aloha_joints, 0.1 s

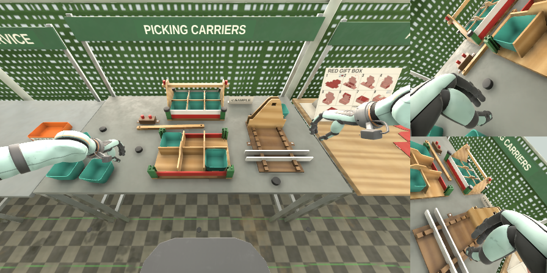R joints 77 110 -74 122 108 -48 27, 438 -363 243, 0 0 -100, 94 34 0, 15, tips 12 25 104, 18 53 105, 3 53 105. L joints 48 90 -63 118 65 -51 70, 457 349 87, -5 0 -100, -100 6 5, 18, tips 13 -24 104, 17 -55 105, 4 -55 105. Torso joints 254. Base. Head 0 42. Camera 134 0 579, 66 0 -75, 0 -100 0
[0.841, 1.562, -1.097, 2.057, 1.140, -0.887, 1.216, 0.23, 0.013, -0.024, 0.104, 0.017, -0.055, 0.105, 0.004, -0.055, 0.105, 1.345, 1.914, -1.297, 2.132, 1.877, -0.841, 0.470, 0.19, 0.012, 0.025, 0.104, 0.018, 0.053, 0.105, 0.003, 0.053, 0.105, 0.254, 0.000, 0.000, 0.000, -0.001, 0.734]

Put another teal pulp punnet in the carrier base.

[0.846, 1.612, -1.128, 1.919, 1.335, -0.772, 0.913, 0.22, 0.012, -0.024, 0.104, 0.017, -0.055, 0.105, 0.004, -0.055, 0.105, 1.346, 1.914, -1.297, 2.132, 1.876, -0.842, 0.471, 0.19, 0.012, 0.025, 0.104, 0.018, 0.053, 0.105, 0.003, 0.054, 0.105, 0.254, 0.000, 0.000, 0.000, -0.001, 0.734]
